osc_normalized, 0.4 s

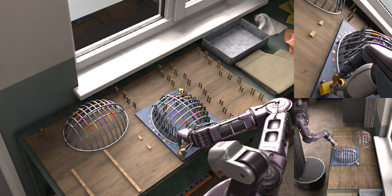R 439 -245 64, 2 -2 -100, 98 -18 2, 5, tips 14 26 104, 14 49 106, 6 38 53, -8 36 47, -19 35 43. Base. Camera -126 438 1269, 52 -45 -73, -63 -78 3

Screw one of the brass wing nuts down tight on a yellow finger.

[-0.002, 0.003, -0.024, 0.000, 0.000, 0.000, 1.00, 0.000, 0.000, 0.000, 0.000, 0.000, 0.000, 0.000, 0.000, 0.000, 0.000, 0.000, 0.000, 0.000, 0.000, 0.000, 0.000, 0.000, 0.000]
